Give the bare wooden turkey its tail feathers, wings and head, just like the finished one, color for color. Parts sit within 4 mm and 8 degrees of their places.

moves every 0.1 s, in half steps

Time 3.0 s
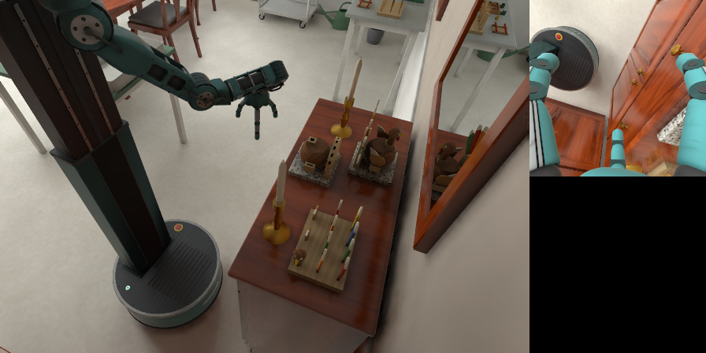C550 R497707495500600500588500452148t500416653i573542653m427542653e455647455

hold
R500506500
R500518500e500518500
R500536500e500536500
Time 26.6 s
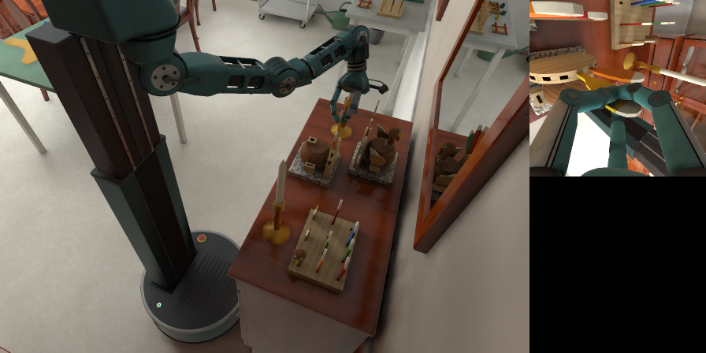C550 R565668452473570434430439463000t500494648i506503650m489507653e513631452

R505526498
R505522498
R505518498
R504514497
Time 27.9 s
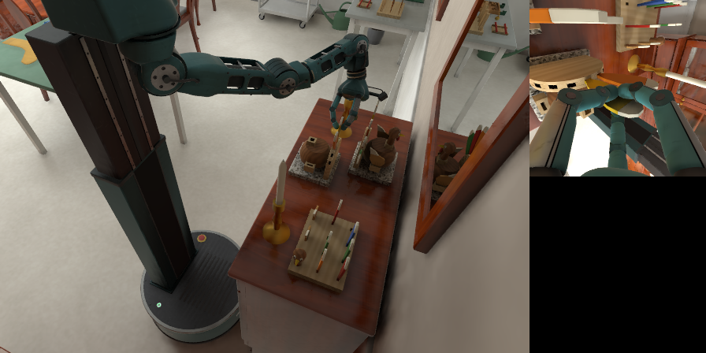C550 R567674452473570434430439463006t500492649i508505651m486508654e513632452

Rt500488501i510506500m493504498
Rt500483503i514508501m491505499
Rt500487504i511506502m493504500
Rt500495502m497501500
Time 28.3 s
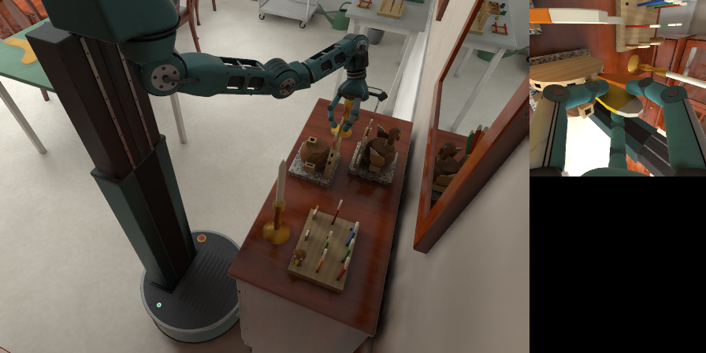C550 R567674452473570434430439463031t500476651i519511652m479512652e513632452

hold
hold
Rm501500500
hold
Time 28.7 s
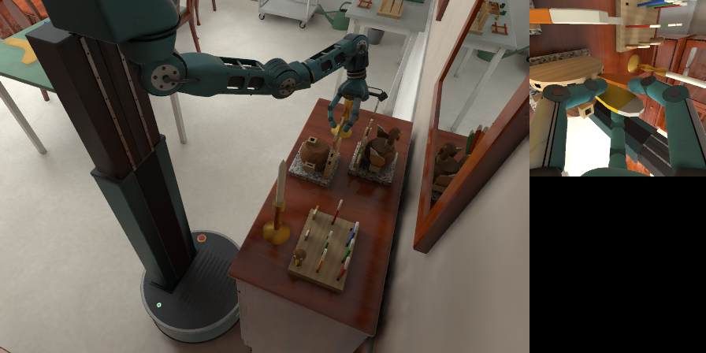C550 R567674452473570434430439463032t500476652i521512652m478512652e513632452

hold
hold
hold
R503486504t500494500i505503500m495503500
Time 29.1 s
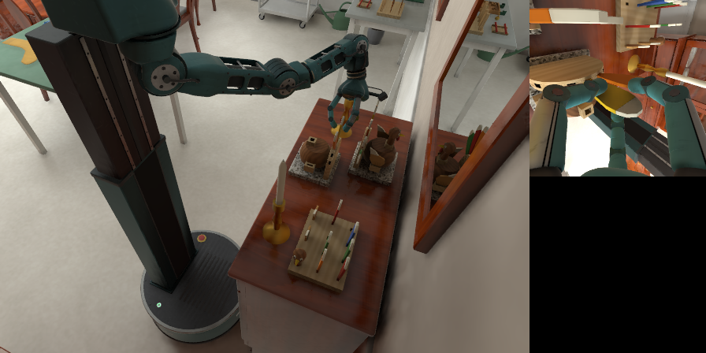C550 R567674452473570434430439463032t500476652i521512652m479512652e513632452

R504472509
R507454513502500501500
R510442512509502505500
R517422493530504511500
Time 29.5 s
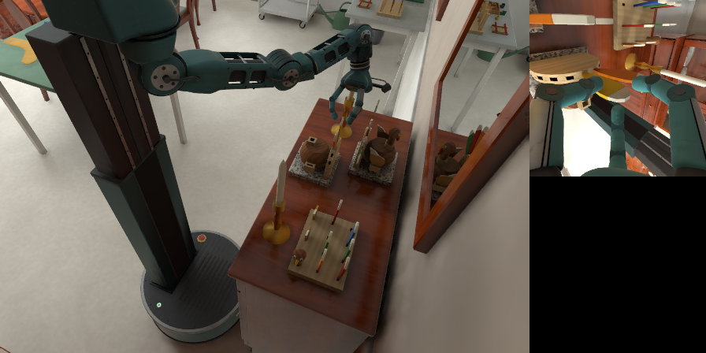C550 R568667454472571435430439463043t500470652i525515652m474515652e515624453

R524408470552506517500
R527406442567506518500
R524412425576506518500
R518420411580508511500
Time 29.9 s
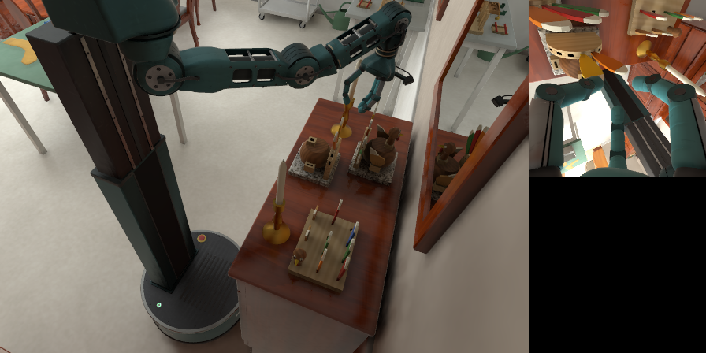C550 R572648446460588472436452440043t500470652i526515652m474515652e525613435

R510422404580508505500
R499428396579510499500
R487432388576510496500
R475442382569510492500
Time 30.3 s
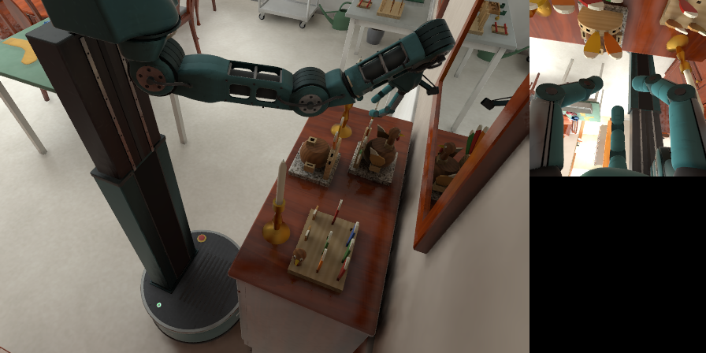C550 R573633427461589525431490428043t500470652i526515652m474515652e527614405

R465450379558508491500
R456464379549508491500
R450478381543510495500
R448502382536512500500
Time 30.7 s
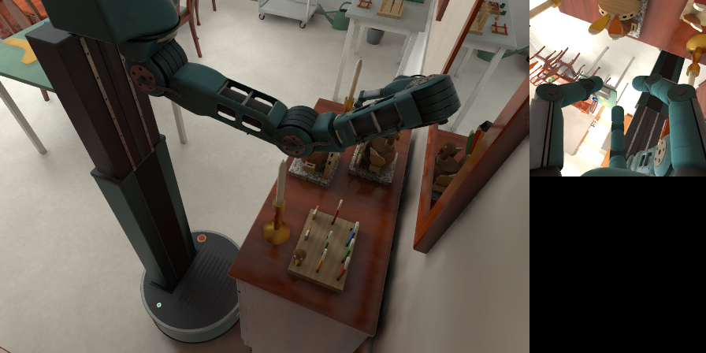C550 R566624406469578555428518433043t500470652i526515652m474515652e519621380

R450522383529516504500
R456550388523524507500
R463568396517532511500
R471584407511538514500
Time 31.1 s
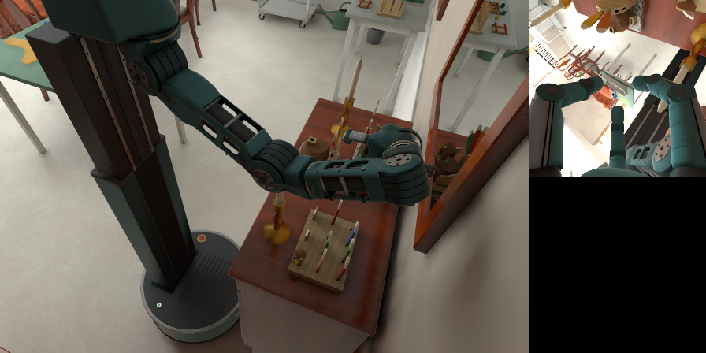C550 R555632380478563575417528452043t500470652i526515652m474515652e507631364

R479594413507542517500
R485600419504544518500
R491604421503546520500
R494606423502548519500
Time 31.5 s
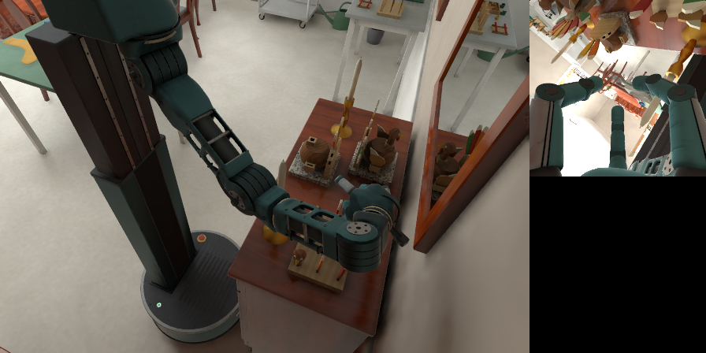C550 R552652362496557582403518482043t500470652i526515652m474515652e495642358

R497608427500548518500
R498608429498548517500
R500606433497546519500
R501598440496544516500
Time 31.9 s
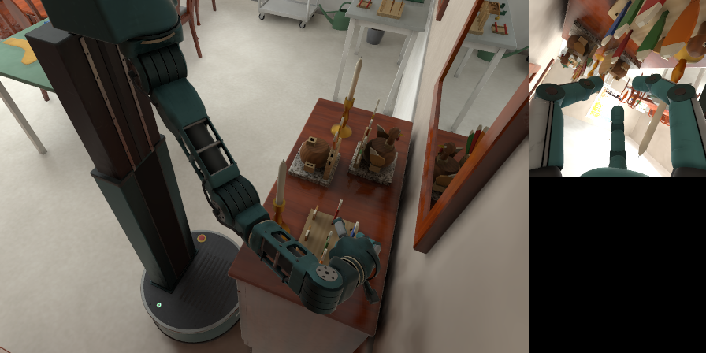C550 R552675347516557580401505516043t500470652i526515652m474515652e486649356

R501584449495538513500
R499562462497528510500
R501540476496518507500
R501520489498510504500
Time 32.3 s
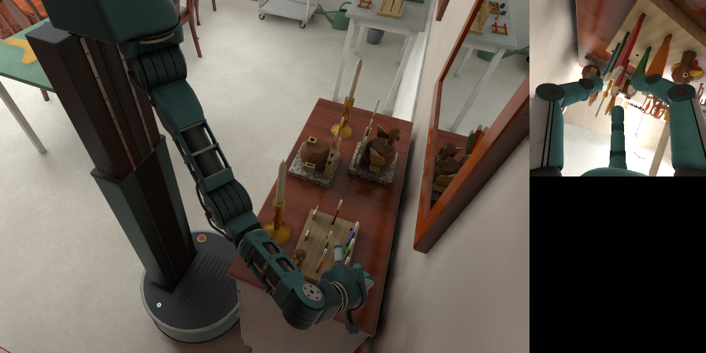C550 R553689339528560575407498537043t500470652i526515652m474515652e482652356

hold
hold
R500498500498500499500
hold
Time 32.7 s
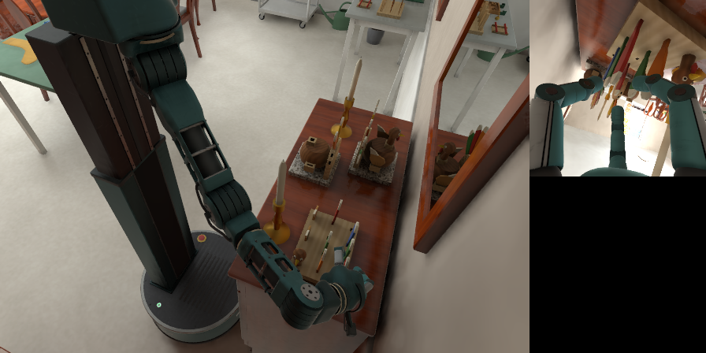C550 R553689338529561574408498538043t500470652i526515652m474515652e482652356

hold
R505512507t500502500i498499500m502499500
R509526513t500504500i496497500m504498500
R511534519t500504500
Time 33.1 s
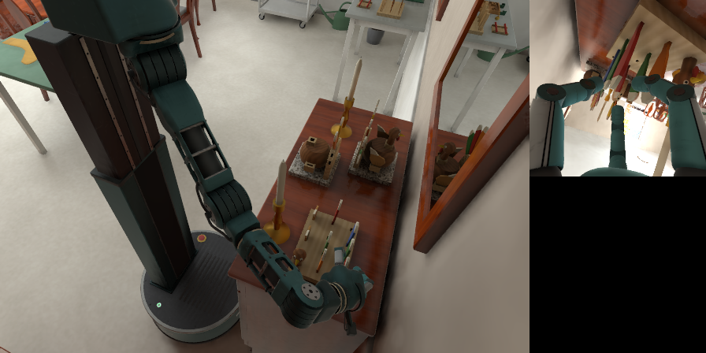C550 R554692339529561574408498538040t500472652i524514652m475514652e482653357

R511536519t500504500i496497500m504498500
R509534518t500504500i496497500m504498500
R504528513t500504500i496497500
R502522510t500504500i496497500m504498500
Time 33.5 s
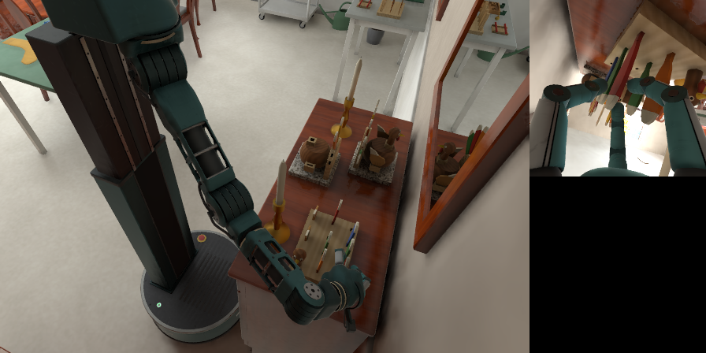C550 R555698343529561574408498538030t500477652i520511653m479512652e483655359

R503516508t500504500i495497500m504498500
R502510505t500504500i495497500
Rt500504500i495497500m504498500
R500500500t500504500i495497499m504498500
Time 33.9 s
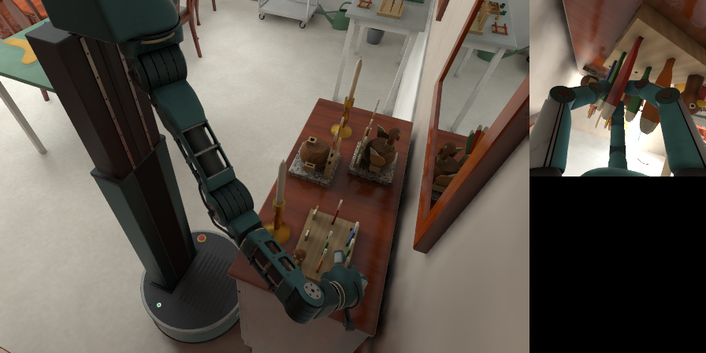C550 R556701344529561574408498538019t500482652i514508653m484510652e483655360

Rt500504500i495497499m504498500
Rt500504500i496497500m504498500
Rt500504500i496498500m504498500
Rt500499500i501500500m504498500
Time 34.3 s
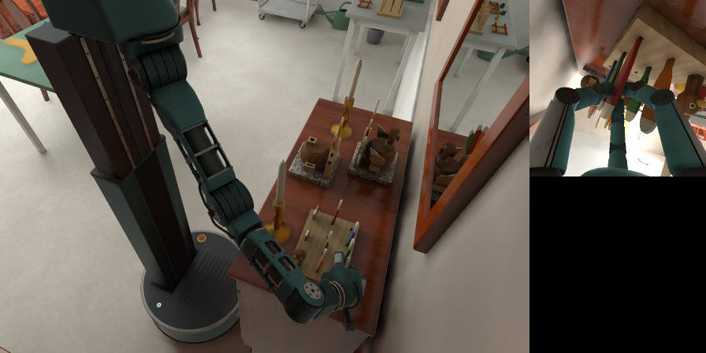C550 R556701344529561574408498538009t500486653i510506653m488507652e483655360

Rm504498500
R500498500m504497500
R500488500m504497500
R500478500m505497500
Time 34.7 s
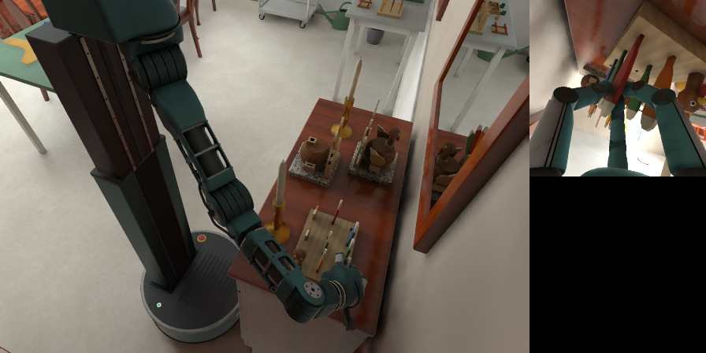C550 R556699344529561574408498538009t500484653i511506652m492504653e483655360

R500470500t500506497i493496496m506496496
R502464501t500518491i480488486m519489485
R500456500498498499500t500527483i469482474m529483472
R499448502494496495500t500529481i469482471m531482469
